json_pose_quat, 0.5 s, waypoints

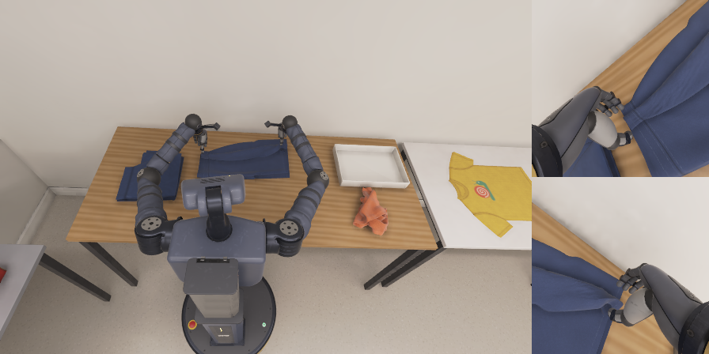R 730 -253 86, -7 0 -100, 100 0 -7, 46, tips 15 16 125, 21 77 125, 4 77 125, -13 77 121, -28 79 109. L 648 155 86, -28 0 -96, -96 -1 28, 46, tips 15 -16 124, 21 -77 126, 4 -77 125, -13 -77 122, -27 -80 109. Base. Camera -324 -88 1152, 60 -6 -80, -1 -100 7
{"right": {"position": [0.730, -0.253, 0.086], "rotation": [0.022, -0.705, -0.708, 0.025], "gripper": 0.046, "thumb": [0.015, 0.016, 0.125], "index": [0.021, 0.077, 0.125], "middle": [0.004, 0.077, 0.125], "ring": [-0.013, 0.077, 0.121], "little": [-0.028, 0.079, 0.109]}, "left": {"position": [0.648, 0.155, 0.086], "rotation": [0.098, 0.702, -0.698, -0.100], "gripper": 0.046, "thumb": [0.015, -0.016, 0.124], "index": [0.021, -0.077, 0.126], "middle": [0.004, -0.077, 0.125], "ring": [-0.013, -0.077, 0.122], "little": [-0.027, -0.080, 0.109]}, "base": [0.000, 0.000, 0.000]}

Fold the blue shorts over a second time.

{"right": {"position": [0.723, -0.249, 0.103], "rotation": [-0.001, -0.705, -0.709, 0.001], "little": [-0.028, 0.078, 0.110]}, "left": {"position": [0.642, 0.155, 0.103], "rotation": [0.061, 0.706, -0.703, -0.062], "thumb": [0.015, -0.017, 0.124], "index": [0.021, -0.077, 0.125], "middle": [0.004, -0.078, 0.125], "little": [-0.027, -0.079, 0.109]}}
